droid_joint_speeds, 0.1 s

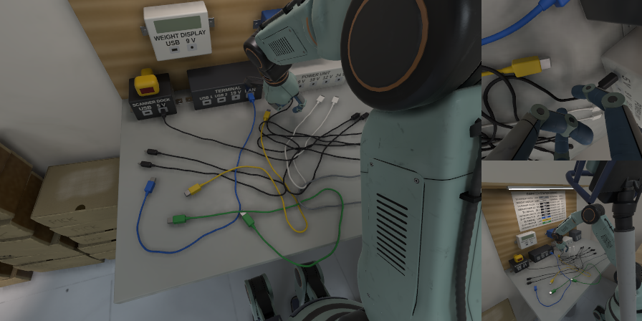R joints -2 19 96 -32 50 91, 527 -77 878, 15 -39 -91, 34 -84 42, 36, tips 0 28 102, 21 12 147, -21 12 146. Torso joints 133. Base. Head -15 56. Camera 56 192 1371, 54 -14 -83, -26 -97 0

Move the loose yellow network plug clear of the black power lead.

[-0.15, -0.23, 0.16, -0.02, -0.13, -0.44, 0.75, 0.000, 0.000, 0.000, 0.000, 0.000, 0.000, 0.000, 0.000, 0.000, 0.000, 0.000, 0.000, 0.00, 0.00, 0.00]
